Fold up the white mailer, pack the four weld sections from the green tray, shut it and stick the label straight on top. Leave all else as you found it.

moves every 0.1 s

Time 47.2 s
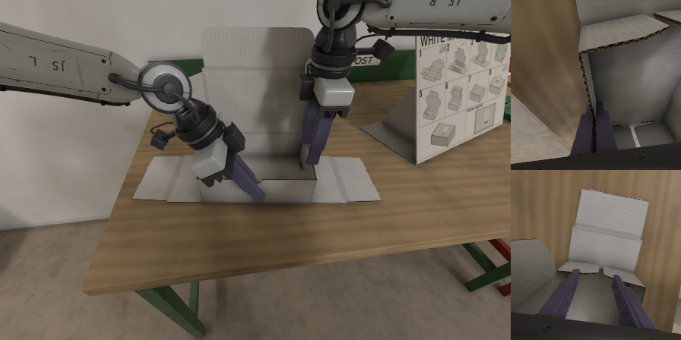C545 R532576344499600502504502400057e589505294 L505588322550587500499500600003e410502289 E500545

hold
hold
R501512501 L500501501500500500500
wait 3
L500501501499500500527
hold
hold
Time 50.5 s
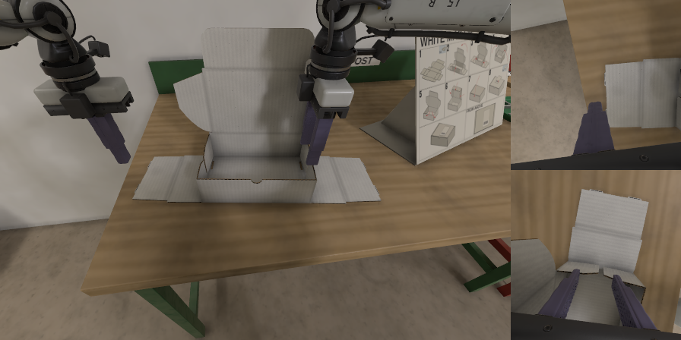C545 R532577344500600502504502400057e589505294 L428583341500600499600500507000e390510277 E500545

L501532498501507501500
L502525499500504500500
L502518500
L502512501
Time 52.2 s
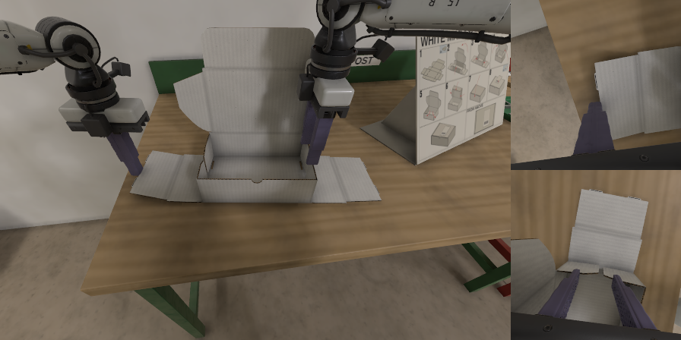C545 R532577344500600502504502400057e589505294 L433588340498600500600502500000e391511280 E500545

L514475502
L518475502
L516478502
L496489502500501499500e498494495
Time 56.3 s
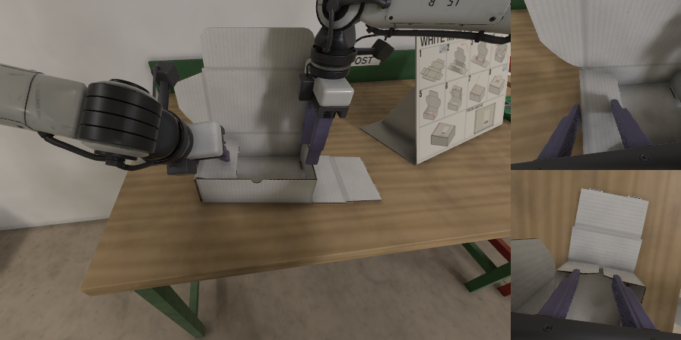C545 R532577344499600502504502400057e589505294 L479579340509576565599488500054e401502283 E500545

L497519502499500516500
L496519502500500514488
L496517502500500511500
L497516502499500508493
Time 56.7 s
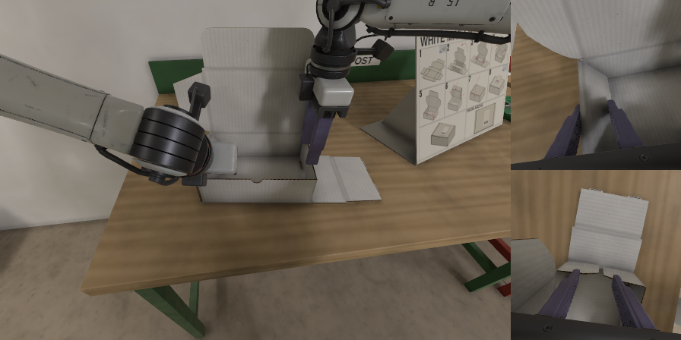C545 R532577344499600502504502400057e589505294 L476585340494576565600507500037e413500289 E500545

L496514502499500504495
L499513501499500501497e504502503
L499510501
L499505502500500500490
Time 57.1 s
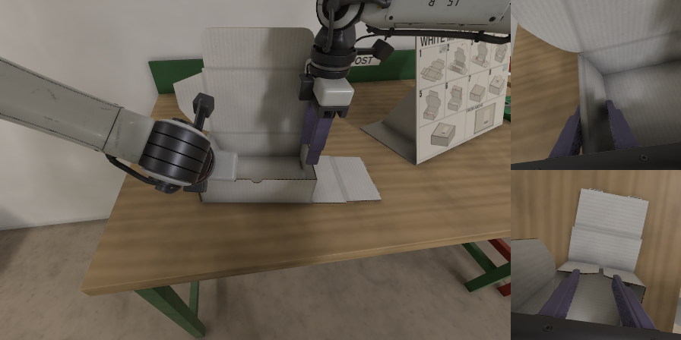C545 R532577344499600502504502400057e589505294 L476589340493576565600509500036e415501291 E500545

L497503502499500499500
L496503502499500498490
L495503501500499498500
L494503501500499498500
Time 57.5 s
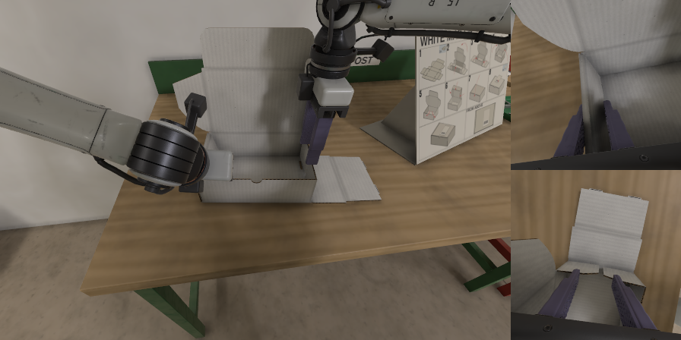C545 R532577344499600502504502400057e589505294 L475589340497576565600504499028e412502290 E500545

L493504502499499500490
L494504502499499500490
L493504502499499500490
R501513500 L493504502499498500473
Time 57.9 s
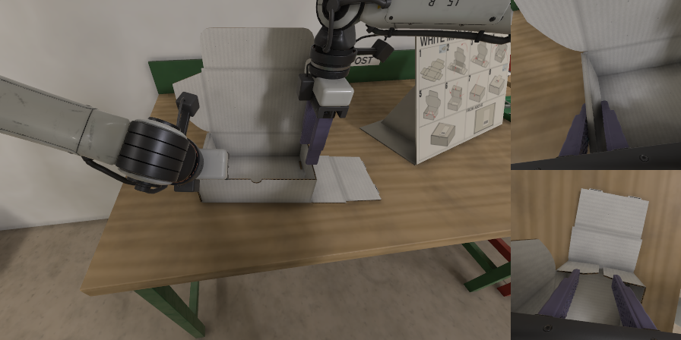C545 R532577344499600502504502400057e589505294 L474589340500576565600501499013e409503288 E500545

R496497499499496500497
R500502502500500500500 L500502502500500500500
hold
hold
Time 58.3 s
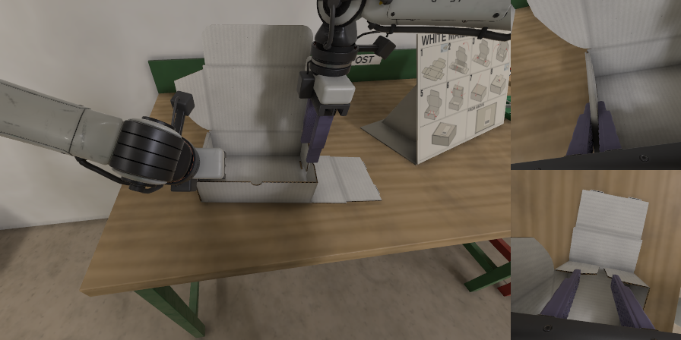C545 R532576344500600503504503400054e589504293 L473589340500576564600500500009e407503287 E500545

R500503501499500500505
hold
hold
R500497500499500500495 L501503502499500501500
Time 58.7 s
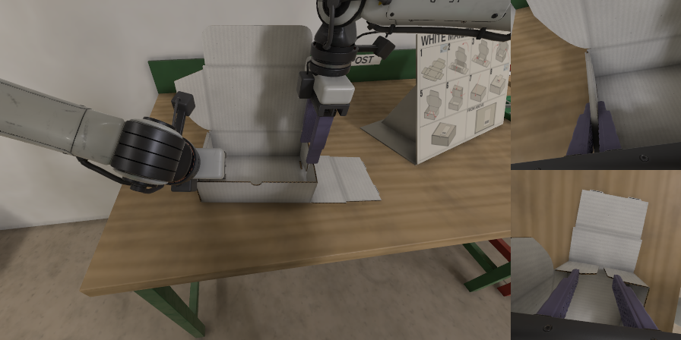C545 R532576344500600502504502400059e589504293 L473589340500576564600500500009e407503287 E500545

R498491500500498501487 L501505502499499502500
R484484498504488503500
R469481495507477504478
R459485494509470505500
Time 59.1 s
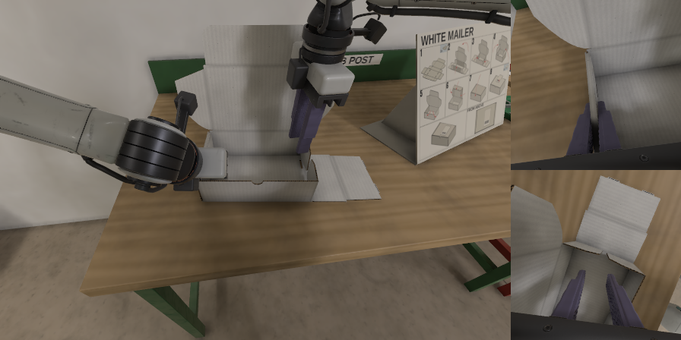C545 R523569342494599509528510404037e588502293 L474589341499576564600501501009e408503288 E500545

R456491495510467505491
R456495499510466506500
R455497504510466506490e490507507
R455499508510467506500e487509508
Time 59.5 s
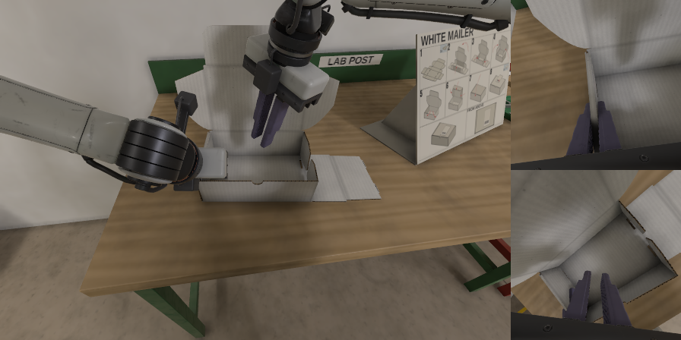C545 R503566342478596517570527434018e584504295 L474589341499576564600501501009e408503288 E500545

R454500511510467507492e485514510
R455504511510466507500e485519511
R456508509511466507490
R458514506511466506500
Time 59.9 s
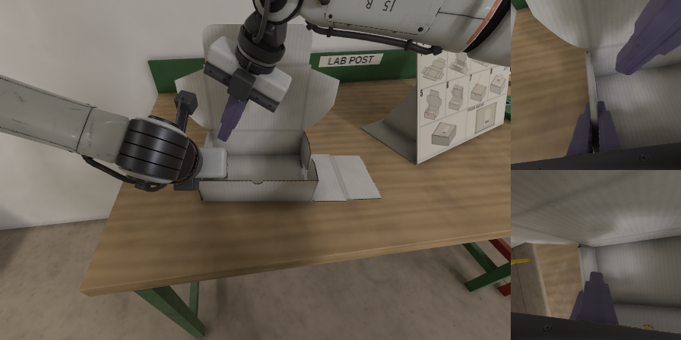C545 R483568346460590515589542482000e577511300 L474588341499576564600501501009e409503288 E500545

R462517503510469506500
R477512502506481504500
R493504501
R499500500501499501500
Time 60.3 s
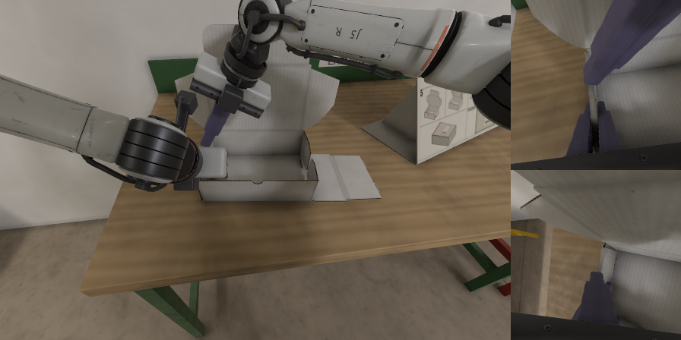C545 R474572346453588511588547507000e572519303 L474589341499576564600501501009e409503288 E500545

hold
R501501501
R501502501 L499505500499500501508
R501507500
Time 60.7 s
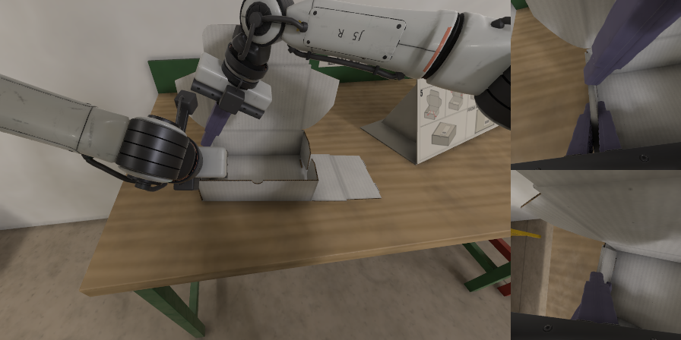C545 R475573346452587512588547507000e572519303 L474589341499576564600501501009e409503288 E500545

R501513500
R502515500
R502518501
R503524501 L499507500
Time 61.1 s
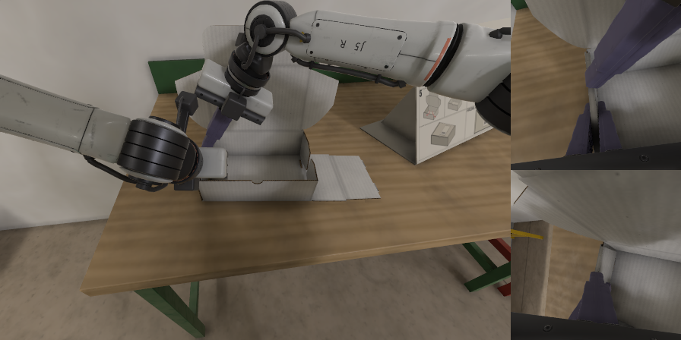C545 R474574347450586512587549507000e574521303 L474589341498576564600502501009e408503289 E500545

R504529501 L499508500
R504530500
L499508500
L499508500499500501508
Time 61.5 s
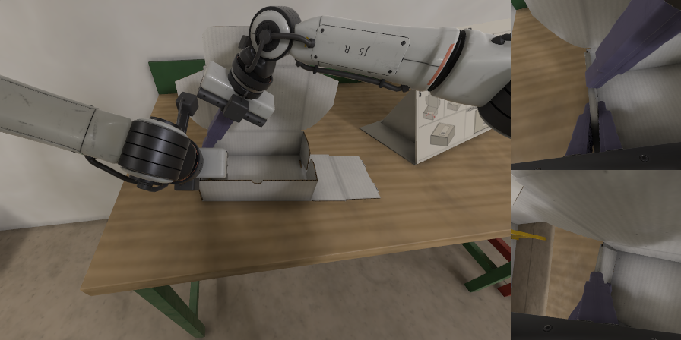C545 R474575347448584513585551507000e575522304 L474589341498576564600502501010e408503289 E500545

hold
hold
hold
hold
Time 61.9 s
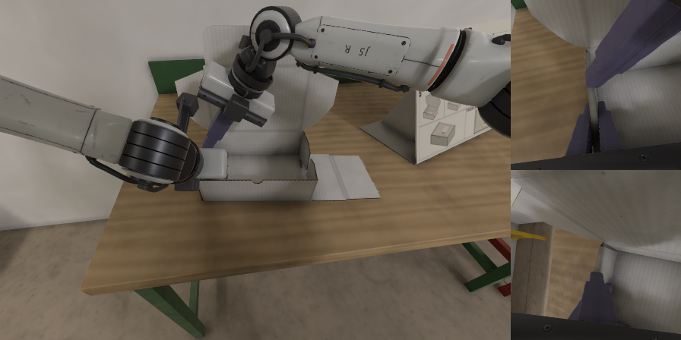C545 R474575347448584513585552507000e575522304 L474589341498577564600502501010e409503289 E500545

hold
hold
hold
hold
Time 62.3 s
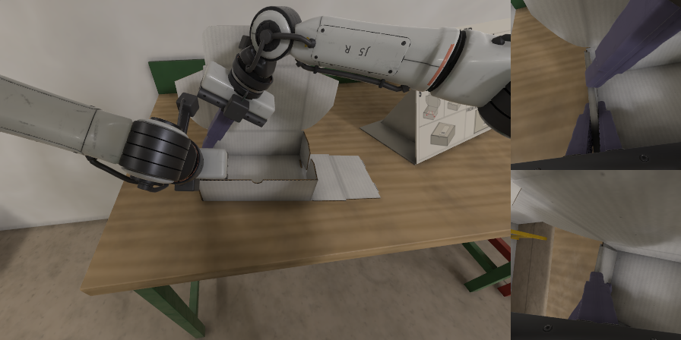C545 R475575347448584513585552507000e575522304 L474589341498577564600502501010e409503289 E500545

hold
hold
hold
hold
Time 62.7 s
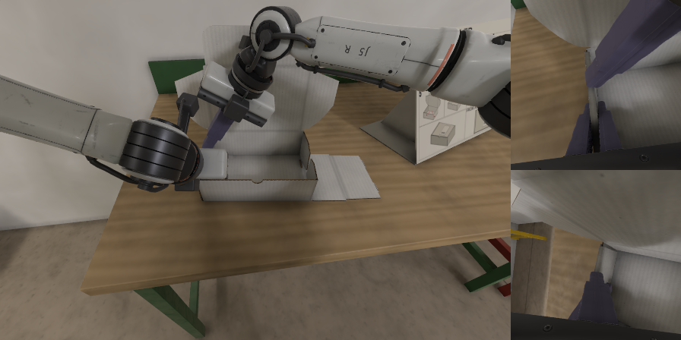C545 R475575347448584513585552507000e575522304 L474589341498577564600502501010e409503289 E500545

hold
hold
hold
hold
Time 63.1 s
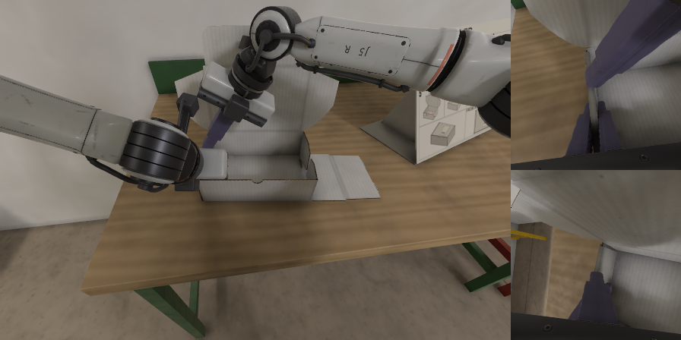C545 R475575347448584512585552507000e575522303 L474589341498577564600502501010e409503289 E500545

hold
hold
hold
R506507502498500492500 L499504501500500500512
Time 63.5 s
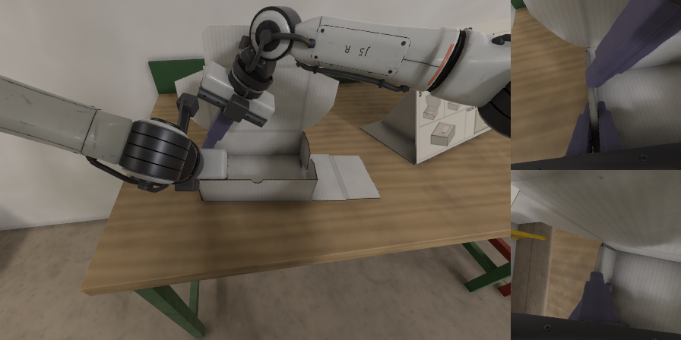C545 R475575347449585512586550507000e575522303 L474589341498577564600502501010e409503289 E500545

R512488503496500490500 L499503501
R525475503495500490500
R542476499493501488500
R550486497492501488500e510483494
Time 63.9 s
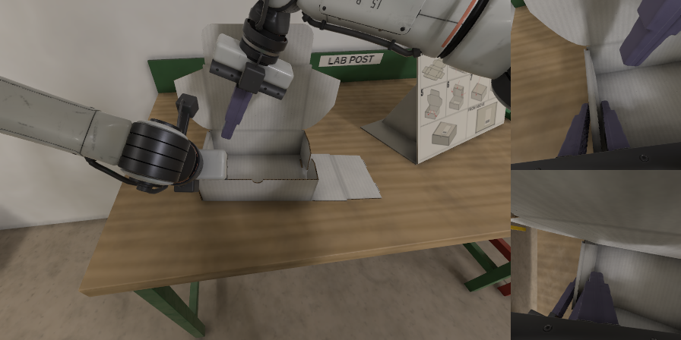C545 R489567346464593504593536502000e574516301 L473590341498577564600502501022e409503288 E500545

R552493496494500490500e517487494 L500499500500500500500
R553498497497500492500
R553500497498500493500 L501499501499500500500
R553501496499500493500 L501496504492500500500
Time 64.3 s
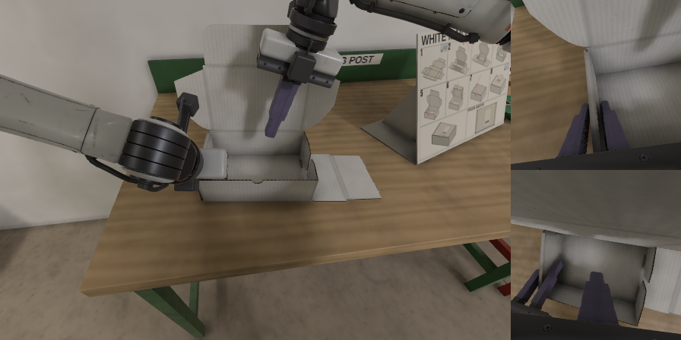C545 R513565345475597499597525501000e584512298 L474590341498578562600502500022e409503288 E500545

R552502497500500493500 L500493507485499499500
R552502497500500494500 L501494505483499498500
R552501497499500494500e527497486 L501497501482500499500
R553501497499500494500 L500499500482500500500
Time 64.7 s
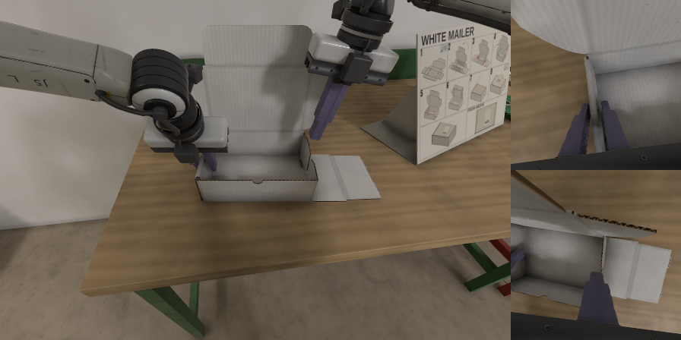C545 R536566344484599500599516501000e598512293 L474587343499592539600501501022e409502287 E500545

R552502497500500494500 L500499500482500500500
R552505497500500493500 L501499500482500500500
R551508497499500494500 L500499500482500500500
R549515499499500494500 L500499500482500500500
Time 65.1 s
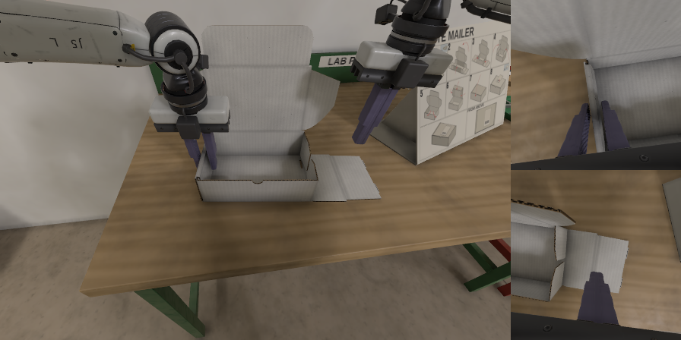C545 R559569343492600499600508501000e609514286 L474587343499599512600501501022e413506291 E500545

R547523499500500494500e520509486 L500499500484500500500
R544528499500500495500e519510486 L500500499490500500500
R540530500500500496500e516511488 L500500499497500500485
R524534498 L500501500
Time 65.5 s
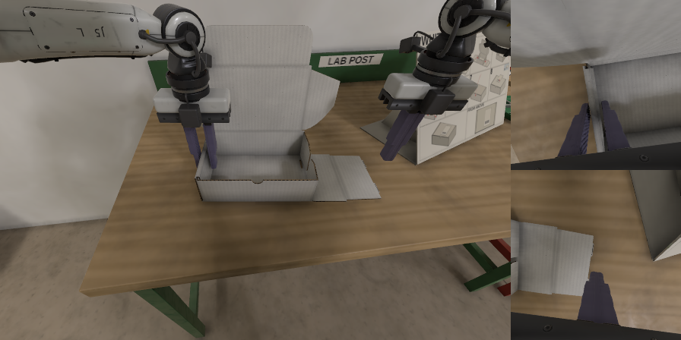C545 R577581343499600499600501500000e617518280 L474586342500600499600500501022e417509295 E500545

R507536495 L500502501
R500531496500500499500 L499503501
R499524498
R497518499 L499504500
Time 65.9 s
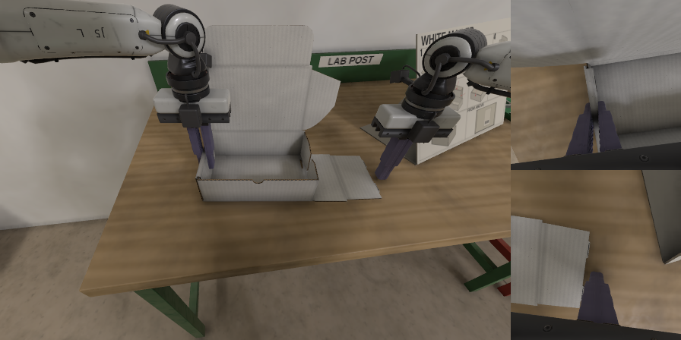C545 R578594341500600499600500501000e620524279 L474586342500600500600500501009e417509295 E500545

R497512499 L500504500500500500497
R498507500
hold
hold
R495507500
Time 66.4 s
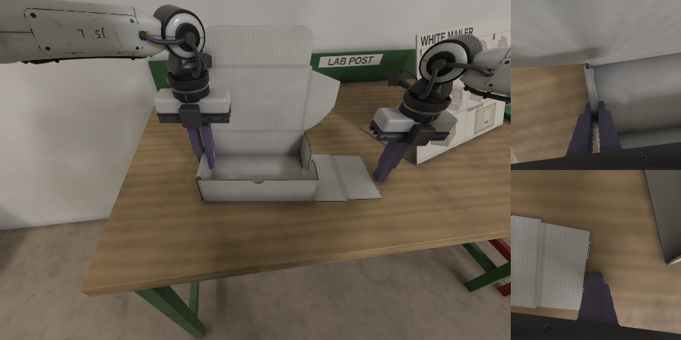C545 R578595341500600500600500501000e620524280 L474586343500600500600500501009e417509295 E500545

R491507500
R488507500
R485506500
R486503500
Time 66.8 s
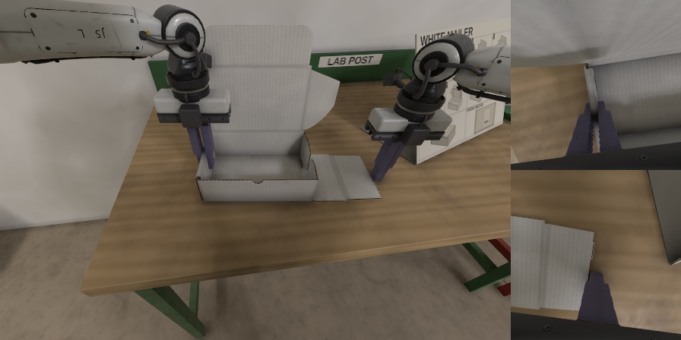C545 R575594341502600500600498500000e618524281 L474586343500600500600500501009e417509295 E500545

R489497500
R491489500
R491481500 L501504500
R488476501
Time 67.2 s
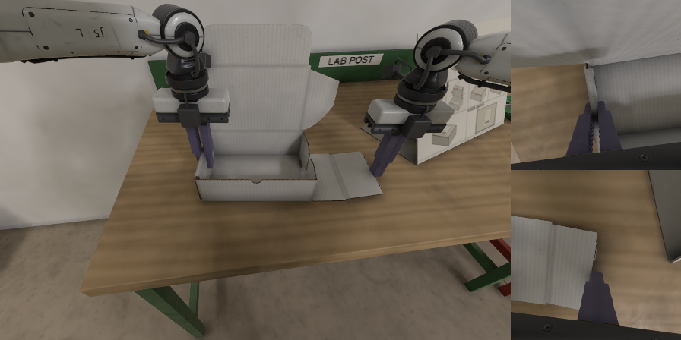C545 R573589341501600499600499500000e617522281 L473586343499600500600501501009e417509295 E500545

R485473501e494486502
R482473501
R484477501
R504489501
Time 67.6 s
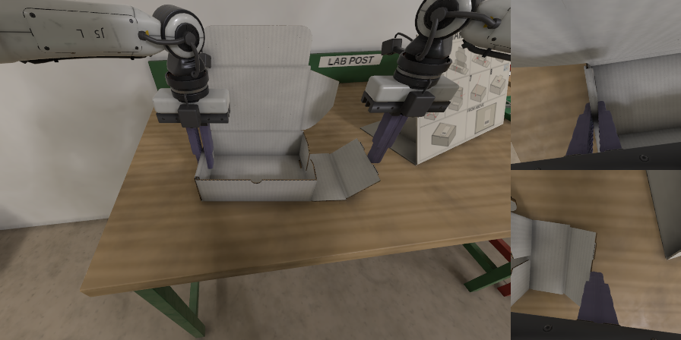C545 R568579341501600499600499501000e614517283 L473586343499600500600501501009e417509295 E500545

R524503501
R527524500
R517538500
R504536500
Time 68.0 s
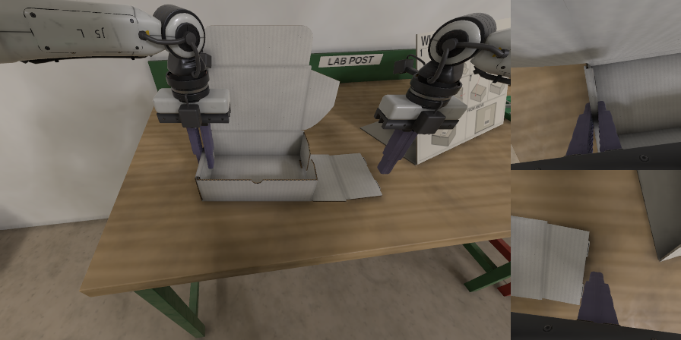C545 R578590341500600499600500501000e619522279 L474586343499600500600501501009e417509295 E500545

R496526500
R492513500500500502500
R490503500500500505500
R489495500500500510500
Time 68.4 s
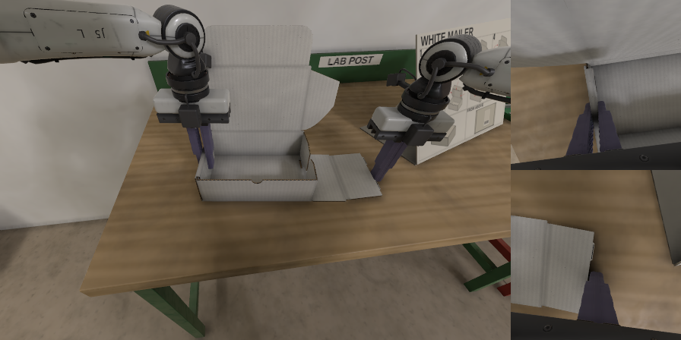C545 R574594341495600499600505501000e620525280 L474586343499600500600501501009e417509295 E500545

R488488500500500515500e509502490
R488482501500500518500e510500488
R484480501500500518500
R477481501500500517500
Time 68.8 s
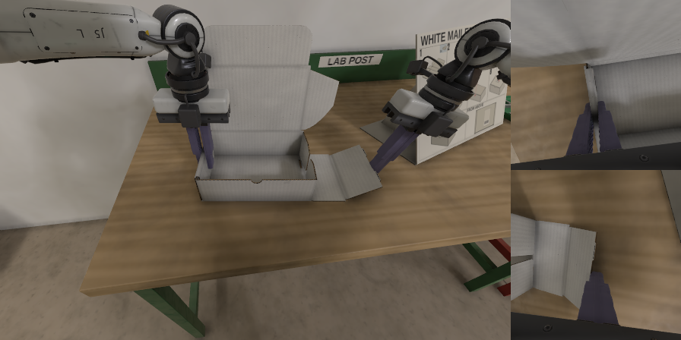C545 R570586341470595499595530500000e623526275 L473586343499600500600501501009e417509295 E500545

R471485501500500516500
R467497502501500510500
R468505502503501504517
R478498501508504503500
